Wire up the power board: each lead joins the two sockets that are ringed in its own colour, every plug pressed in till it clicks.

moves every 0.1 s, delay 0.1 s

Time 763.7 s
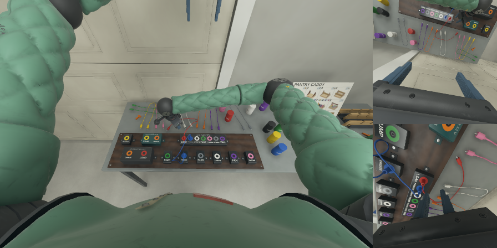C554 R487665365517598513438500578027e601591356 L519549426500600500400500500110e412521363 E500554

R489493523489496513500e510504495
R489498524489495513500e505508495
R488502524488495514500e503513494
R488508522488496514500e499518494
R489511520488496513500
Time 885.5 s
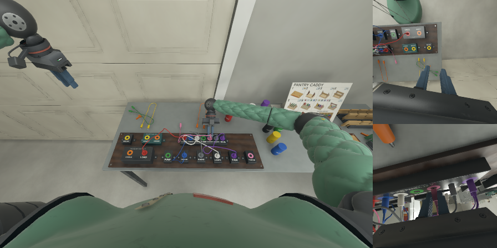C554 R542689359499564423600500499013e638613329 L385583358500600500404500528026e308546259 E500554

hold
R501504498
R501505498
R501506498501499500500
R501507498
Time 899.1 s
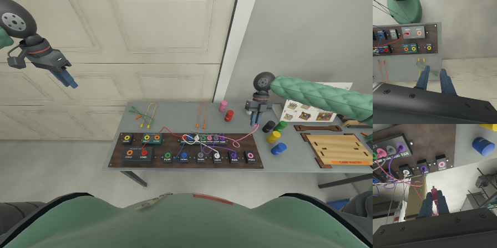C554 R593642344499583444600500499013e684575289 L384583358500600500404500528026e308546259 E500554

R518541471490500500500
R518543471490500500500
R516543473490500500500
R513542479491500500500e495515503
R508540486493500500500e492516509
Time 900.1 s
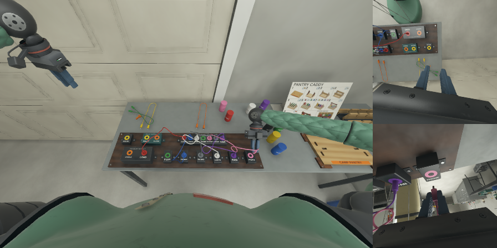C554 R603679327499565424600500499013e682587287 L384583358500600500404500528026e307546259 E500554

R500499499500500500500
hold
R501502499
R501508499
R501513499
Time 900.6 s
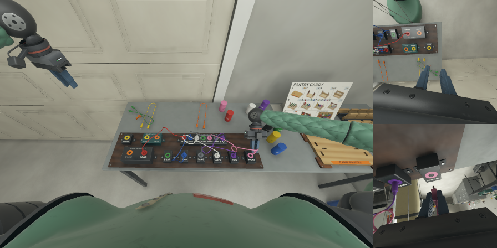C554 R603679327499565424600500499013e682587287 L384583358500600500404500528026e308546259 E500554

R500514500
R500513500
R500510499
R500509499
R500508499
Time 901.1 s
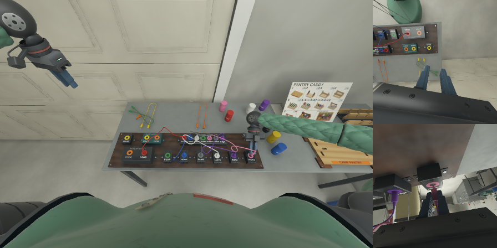C554 R603686327499565424600500499013e680590288 L384583358500600500404500528026e307546259 E500554

R501508499
R501509499
R501509499
hold
hold
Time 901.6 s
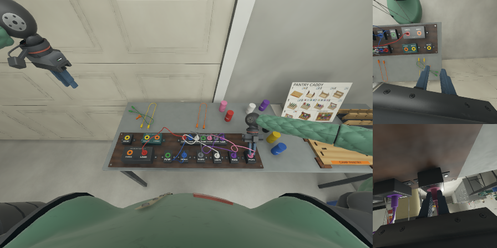C554 R603689328500563423600500499013e679593290 L385583358500600500404500528026e308546259 E500554

hold
R501502499
R501498499
R501497499
hold
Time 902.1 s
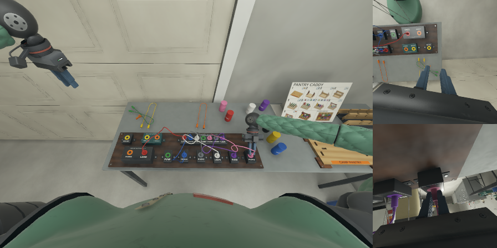C554 R603689328499564423600500499013e680592289 L385583359500600500404500528026e308546260 E500554

hold
hold
R500498498
hold
hold
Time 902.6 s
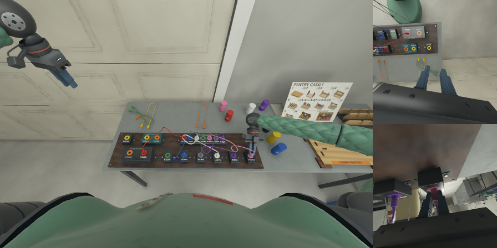C554 R603689327499565424600500499013e680592288 L384583358500600500404500528026e307546259 E500554

hold
R500499499499500500514
hold
hold
hold
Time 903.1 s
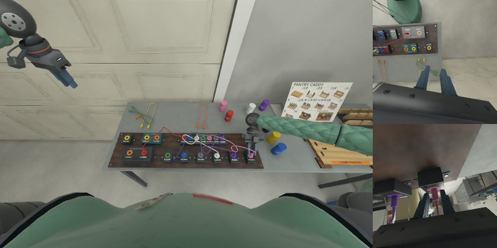C554 R603689327499565424600500499027e679592289 L384583358500600500404500528026e307546259 E500554

R501499499
R501495501501502500500
R501490503501505500500
R501484505502509500500
R501481506503513500500
R501478508504516499500
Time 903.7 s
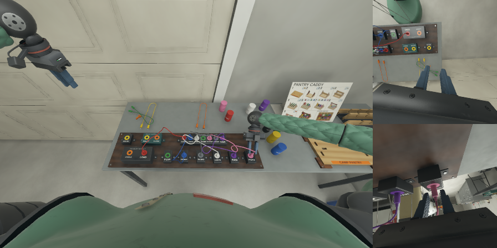C554 R603685329494566425600500492027e681590287 L384583358500600500404500528026e308546259 E500554

R501475509504518499500
R501475509505519499500
R502476509505519499500
R502478509504519498500
R502479510504519498500
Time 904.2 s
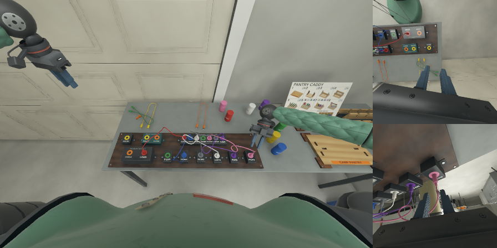C554 R603672334471572437591500458027e688579275 L384583358500600500404500528026e307546259 E500554

R502480509504519498500
R503480509504519498500
R504481508504518498500
R503480508503519497500
R503481509503519496500
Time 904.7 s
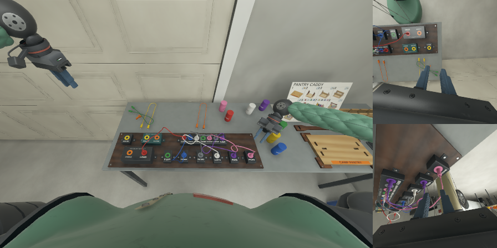C554 R604663339457577453574500433027e692572267 L384583358500600500404500528026e307546259 E500554

R503481510503519496500
R503482511503519497500
R504483511503519497500
R504483512502519496500
R505484512502518496500
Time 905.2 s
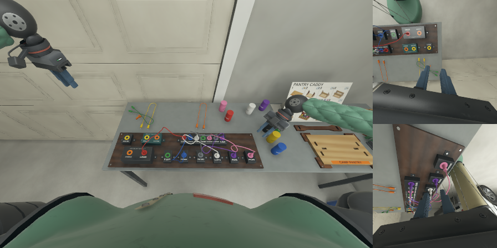C554 R607653346450583476543500410027e695563256 L384583358500600500404500528026e307546259 E500554

R505485513502518496500
R504485513501519495500
R504484513501519495500
R504484512501518496500
R504483512501519496500
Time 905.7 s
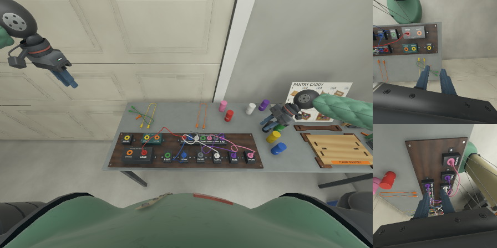C554 R609646353451587493514500401027e696559252 L384583359500600500404500528026e307546260 E500554

R504483512500519495500
R504483512500519495500
R504483512499518496500
R504483511499519496500
R504483511499519495500
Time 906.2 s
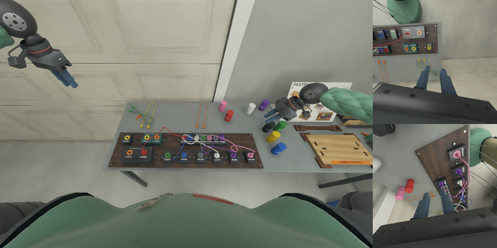C554 R611637360460591509476500403027e697556250 L384583359500600500404500528026e307546260 E500554

R503484510499517496500
R502486508499515497500
R502492505499512497500
R501497503499508498500
R500499501499504499500
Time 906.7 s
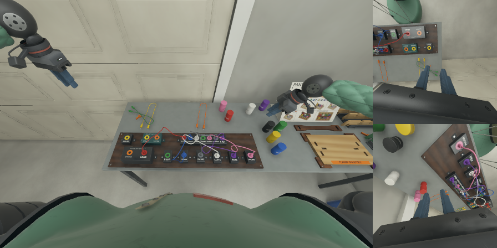C554 R613632365470594517451500413027e697556251 L384583359500600500404500528026e307546260 E500554

hold
R500499499
hold
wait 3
R499499498
hold
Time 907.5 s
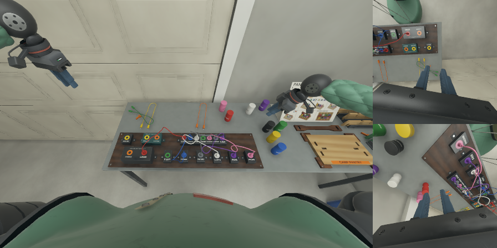C554 R613632365470594517449500414027e696556251 L384583359500600500404500528026e307546259 E500554

hold
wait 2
L503500499500500499500
L506501499500500497500
L510503499500499495500
L514504499500499493500
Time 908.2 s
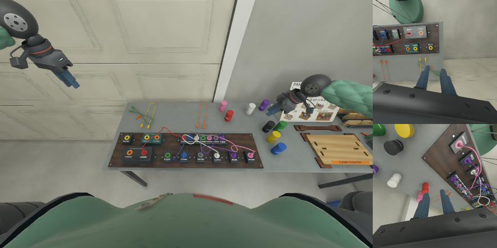C554 R612632365470594517449500414027e696556251 L386583359503600500404503528026e307546260 E500554

L518505500500499491500
L521505500500498489500
L525505500500497488500
L529505500499497486500
L532505500498496484500
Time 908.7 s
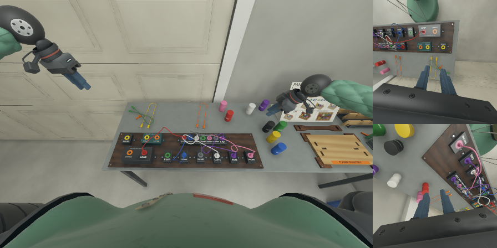C554 R612632365470594517449500414027e696556251 L397587359521598500405520524026e307547260 E500554

L535504500498495482500
L536502501498493481500
Re500503505 L538499502497492480500e501500507
L539497502496490478500
R500498499 L540494504495489477500
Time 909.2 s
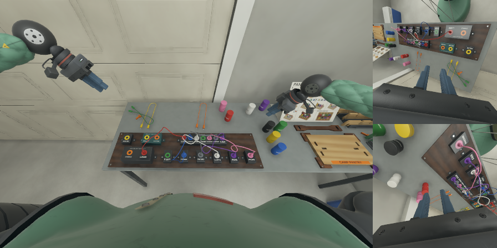C554 R612632365470594517449500414027e696556251 L418588361555583501417555510026e308548262 E500554

L537492506494487477500
L535489509493485476500
L533488511491483475500
L529487515490482475500e501503509
L524487519489480475500e501502508
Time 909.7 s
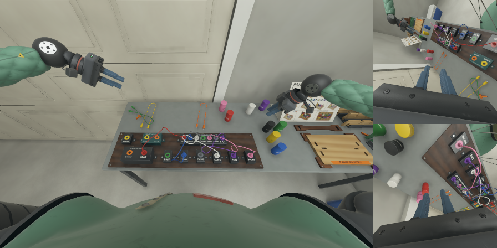C554 R612632365470594517449500414027e696556251 L437583367584554510449584480026e308551265 E500554

L518488523487478476500e502503509
L512490526485476476500e502506508
L506494529484475477500e502507508
L500499531483474478500e502506509
L493505532482473479500e502504509
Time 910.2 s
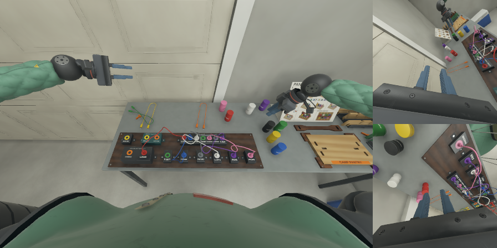C554 R612632365470594517449500414027e696556251 L442580381590523538501584446026e309553267 E500554

L487510533481471480500
L482515533480470482500
L477520531478470483500
L474523529478470483500
L472524527478470483500e504508513
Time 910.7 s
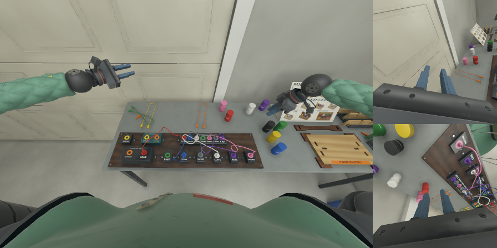C554 R612631365470594517449500414027e696556251 L434587397570517570552555435026e309554269 E500554

L471526523477470484500e504508514
L470527518477471485500e505507515
L471529513478471485500
L472529508479471486500
L473530503479471487500
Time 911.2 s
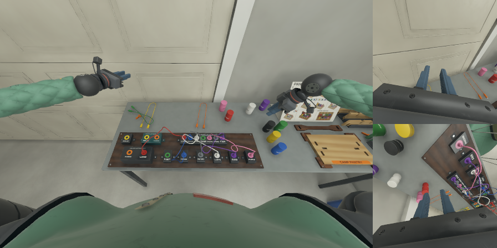C554 R612631365470594517449500414027e696556251 L418604407530538587593507465026e311558274 E500554

L475530497480473489500
L476530492480474491500
L479529487481476492500e506509514
L482527483482477493500
L483527480482478495500
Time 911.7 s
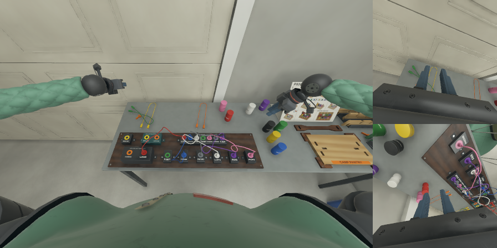C554 R612632365470594517449500414027e696556251 L407621403501564576598486511026e313561279 E500554

L485523479483480496500
L488520478485481497500
L490518477486483499500
L492515477487485499500
L492512477488487500500
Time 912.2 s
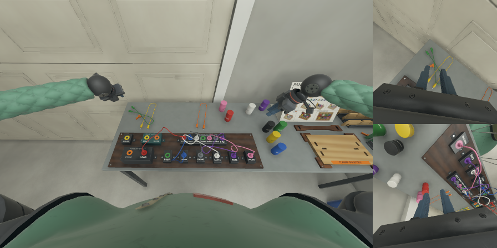C554 R612632365470594517449500414027e696556251 L401631393484581556590488543026e314562282 E500554

L494509479490489500500
L495508481491490500500
L496506484492491501500e504508509
L496504487493493501500
L497503489495495500500
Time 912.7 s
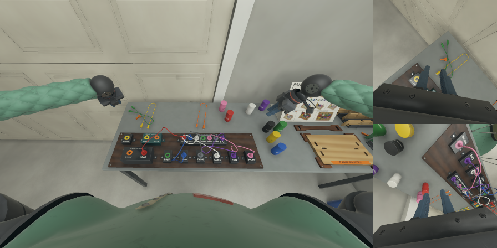C554 R612632365470594517449500414027e696556251 L398636384475589537580497560026e315564285 E500554

L498501493497497500500
L499501495
L499499497499499500500
hold
hold
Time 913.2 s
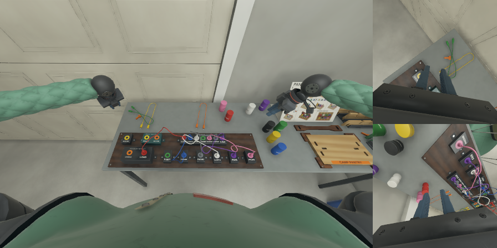C554 R612632365470594517449500414027e696556251 L398636381473591532577500564026e315565285 E500554

hold
hold
L499499499
L498500499
L497500499
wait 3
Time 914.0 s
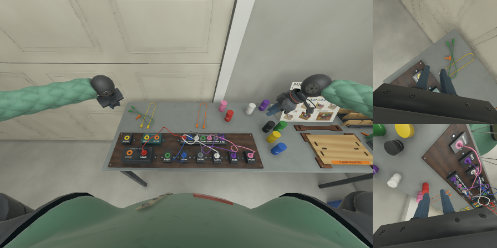C554 R612632365470594517449500414027e696556251 L397637381473591532577500564026e315565285 E500554

L499501504501500501500
L498505511502500502500
L497513520503500503500
L496521527504500503500
L496527534505500504500
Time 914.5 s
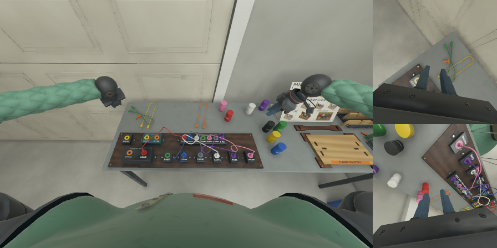C554 R612632365470594517449500414027e696556251 L396642389470589536577500564026e318568290 E500554

L494529540506500504500
L494530542506501504500
L494530542506501505500e519516530
L494529541506500505500e521516531
L494529541506500505500e522518529
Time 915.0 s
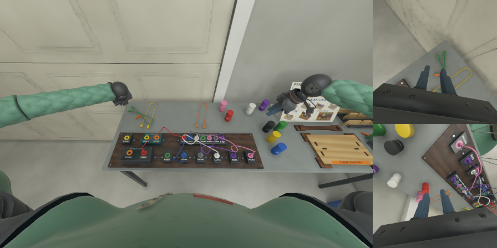C554 R612631365470594517449500414027e696556250 L394658411463582544577501564026e326576303 E500554

L494532540506500505500e524520529
L495535538506500504500
L495537536507500504500
L495539531506501504500
L496539520505501504500
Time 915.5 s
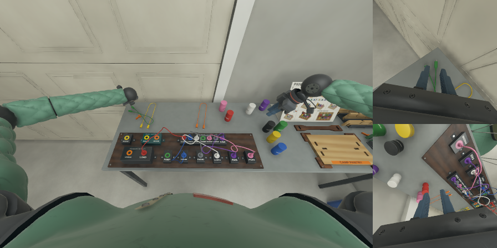C554 R612632364470594517449500414027e696555250 L391678431457574552577500564026e337587315 E500554

L498535509504500503500
L499528502
L499517500502500501500
L498508499
hold
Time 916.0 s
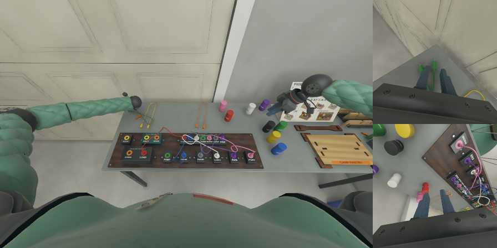C554 R612631364470594517449500414027e696555250 L390691433454570555577501564026e342594317 E500554

hold
L497505503500497499500
L493511507500494499500
L491516510500492500500
L489518511500491500500e521512516
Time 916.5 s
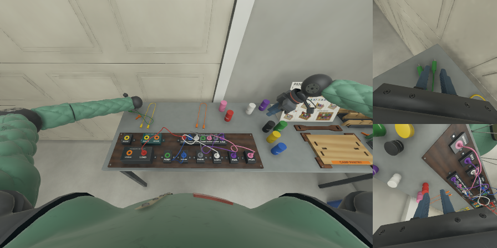C554 R612632364470594517449500414027e696555250 L389694436452571552573500568026e344596319 E500554

L491516509500493499500
L492511507500496500500
L495509503500498500500
L497507501
L497504500
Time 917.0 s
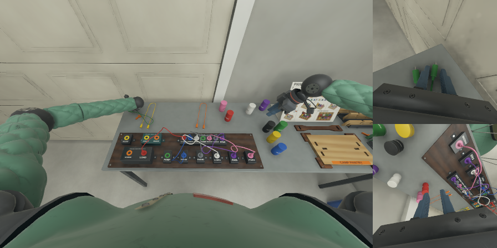C554 R612632364470594517449500414027e696555250 L385702440448571547567500574026e350600323 E500554

hold
hold
hold
L500500499500500500474
hold
hold
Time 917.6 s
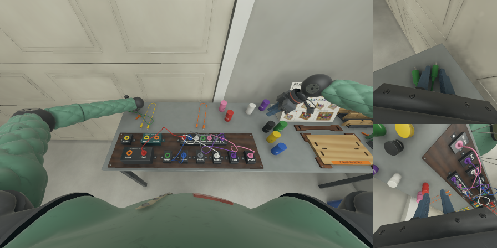C554 R612632364470594517449500414027e696555250 L385702440447571547567500574014e351601323 E500554

hold
L499495499
L499487499499498498500
L500475499498496497500
L502464498496495496500
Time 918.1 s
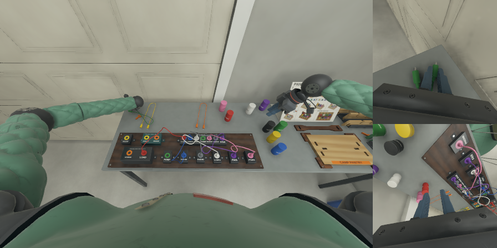C554 R612632364470594517449500414027e696555250 L385699440448572546566500576013e350600323 E500554

L508455498495494495500
L516451497495492493500e501482510
L524450497495491492500
L527451496494490492500
L530451496494490492500
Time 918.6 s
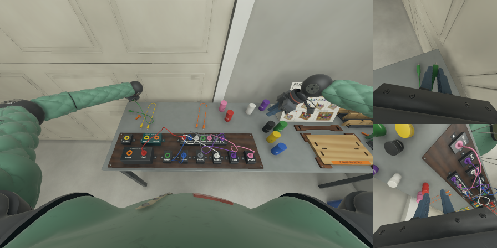C554 R612632364470594517449500414027e696555250 L394673439452582531554500584013e347589325 E500554

L531452496495490491500
L530453496495491491500
L531452495496491491500e513488517
L530453495496490491500e513489516
L531451495496490491500e515490517
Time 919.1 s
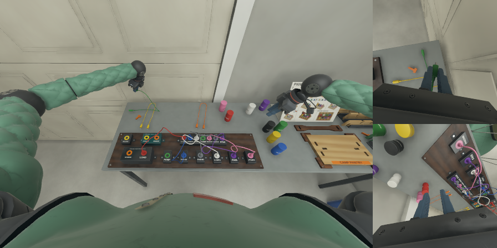C554 R612632364470594517449500414027e696555250 L409651437460590518540500592013e350584330 E500554

L532453495496491491500e516492517
L535455494497491490500e517493517
L537458492497490490500e518495517
L540463490497490490500e519498516
L544466488498490490500e521499517
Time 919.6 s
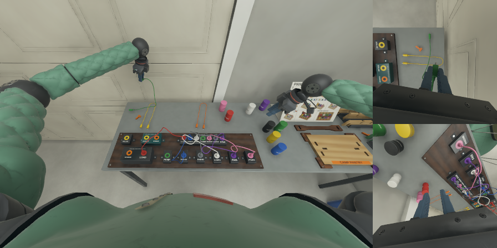C554 R612631364470594517449500414027e696555249 L430626434476597505522500598013e356578338 E500554

L545470487498491490500
L547471486498491490500
L546473486499490490500e520495516
L536479489500492492500e513485513
L516488493
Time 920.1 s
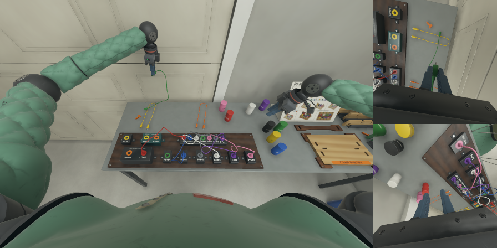C554 R612631364470594517449500414027e696555249 L454613427492600501505500600013e363575344 E500554

L503496497
hold
hold
hold
hold
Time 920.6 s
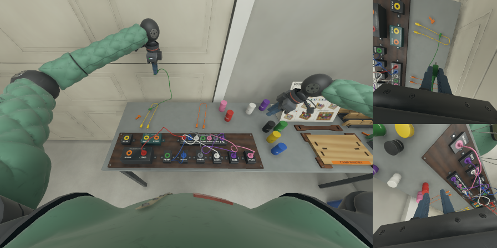C554 R612631364470594517449500414027e696555249 L455612427493600501505500600013e363574344 E500554

L518490490500496495500
L537483480500492491500
L540489468500489489500
L532501459500488488500
L520514453501489487500
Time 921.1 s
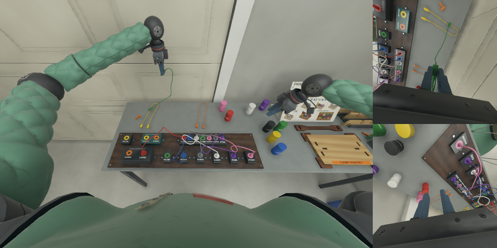C554 R612632364470594517449500414027e695555249 L468608418505600501492499600013e365577344 E500554

L511522451501490488500e481527477
L506526450501491489500e479525474
L506527449502491490500
L506527451502491491500
L506528451502491490500
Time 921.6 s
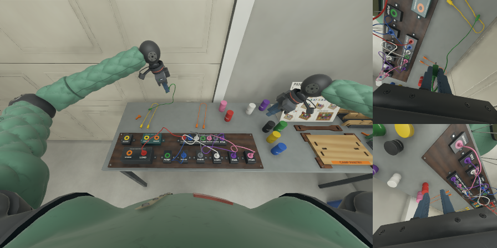C554 R612632364470594517449500414027e696556250 L475622390525597508473499596013e352593328 E500554

L504528453503491490500
L501529454503491491500
L497532454503491491500
L495533455503491491500
L494533457504491491500
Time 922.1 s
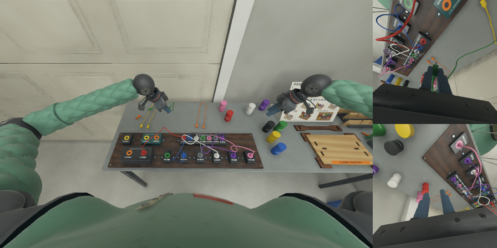C554 R612632364470594517449500414027e696556250 L476639367538591518457500590013e339604308 E500554

L493533457505491491500
L493533457505491492500e480512456
L494533457505491492500
L494532459505492492500
L493532459505492492500
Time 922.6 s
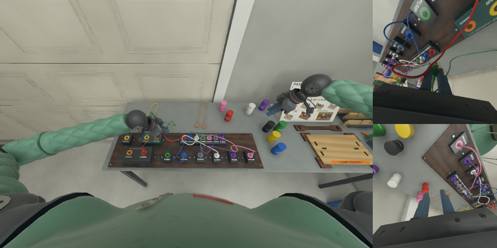C554 R612632365470594517449500414027e696556251 L473656346547582533443500582013e329611283 E500554

L493534459505491492500
L494535462506491493500
L495536472505493494500
L497536482504494495500
L498530492503495497500
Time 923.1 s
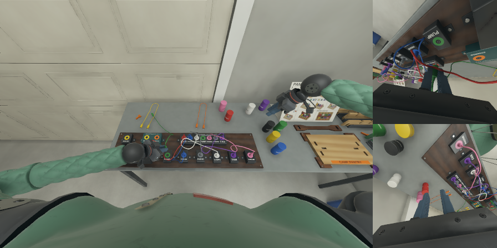C554 R612632365470594517449500414027e696556252 L471675330551572546432501573013e326618261 E500554

L499521497503497498500
L499511499
hold
hold
hold
hold
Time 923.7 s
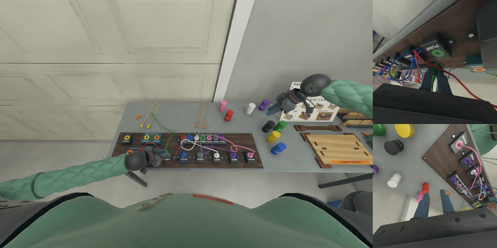C554 R612632365470594517449500414027e696556252 L471681329551570550430500572013e327622256 E500554

L499505500
L499511500
L500514500
L500513500
L500510499
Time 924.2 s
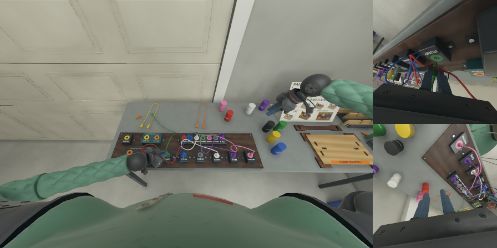C554 R612632365470594517449500414027e696556252 L471687329551570549430500572013e328624255 E500554

L499507499e502502505
L499507499e502502505
L499506500
L499504499499500501500
hold
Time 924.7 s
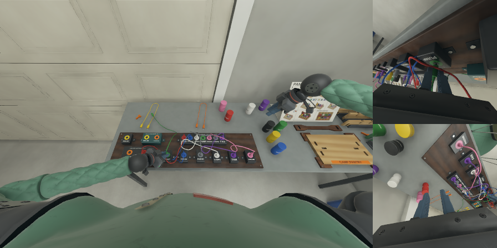C554 R612631365470594517449500414027e696556252 L471689330551570550430500572013e329624256 E500554

hold
L499505499
L499508499
L499510499
L499511499
